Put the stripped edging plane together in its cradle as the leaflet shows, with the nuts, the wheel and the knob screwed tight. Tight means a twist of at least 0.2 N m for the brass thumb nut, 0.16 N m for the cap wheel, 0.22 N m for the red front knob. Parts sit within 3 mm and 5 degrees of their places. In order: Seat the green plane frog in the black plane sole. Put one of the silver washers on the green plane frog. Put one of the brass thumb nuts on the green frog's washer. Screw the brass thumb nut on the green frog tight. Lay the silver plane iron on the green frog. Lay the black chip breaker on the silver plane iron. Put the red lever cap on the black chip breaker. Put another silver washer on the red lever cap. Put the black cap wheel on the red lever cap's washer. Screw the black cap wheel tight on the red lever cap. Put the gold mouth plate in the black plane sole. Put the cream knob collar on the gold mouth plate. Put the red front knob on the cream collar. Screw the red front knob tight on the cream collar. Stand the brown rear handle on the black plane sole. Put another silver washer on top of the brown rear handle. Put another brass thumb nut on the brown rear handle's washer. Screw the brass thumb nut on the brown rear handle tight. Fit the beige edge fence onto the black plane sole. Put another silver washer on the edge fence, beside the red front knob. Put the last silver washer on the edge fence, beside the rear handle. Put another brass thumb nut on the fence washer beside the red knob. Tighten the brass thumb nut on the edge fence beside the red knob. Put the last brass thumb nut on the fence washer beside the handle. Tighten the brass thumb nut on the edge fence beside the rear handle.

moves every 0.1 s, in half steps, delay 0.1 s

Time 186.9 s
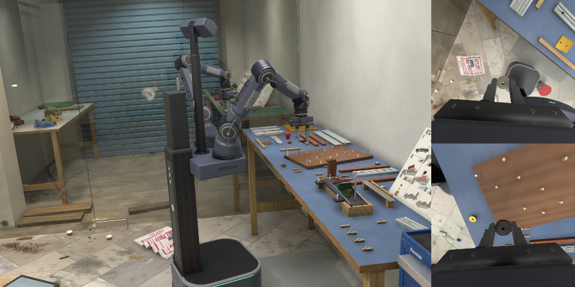C514 R606632758502598481600500510034e549535728 L513610919500600501558500418026e451526876

R510494362490500499500
R510494362492500498500
R510494362492500498500
R510494365492500498500
R510494365492500498500
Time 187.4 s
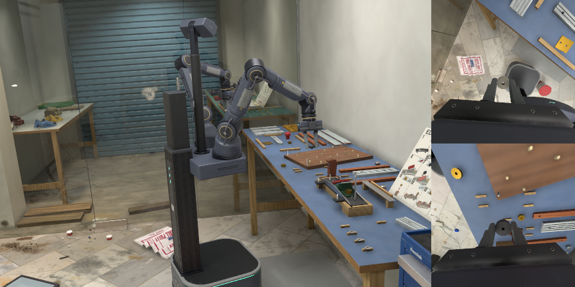C514 R609630719502596473600500510034e542533724 L513610919500600501558500418026e451526876

R511494366490500499500e496510476
R510494365490500499500
R509496363489500498500
R510494365491500497500
R510494362492500498500
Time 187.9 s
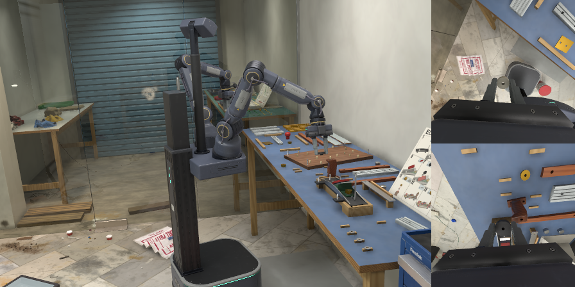C514 R612630688503594466600500510034e542537718 L513610919500600501558500418026e451526876

R511494364492500498500
R510496369492500498500
R508496377490500499500
R506500396492500498500
R506504422493500497500e511534469
